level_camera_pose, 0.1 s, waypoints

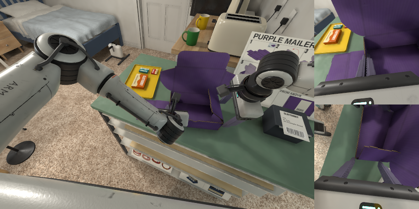R 267 411 282, 8 96 25, 7 -26 96, 88. L 58 479 359, 9 63 77, 99 0 -12, 3. Base. Head 8 52. Camera 498, 0 78 62, 100 0 0
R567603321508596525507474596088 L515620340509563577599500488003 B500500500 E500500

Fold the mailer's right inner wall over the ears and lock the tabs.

R563604323504597525509475596069 L515625339509567574599499488000 E501500
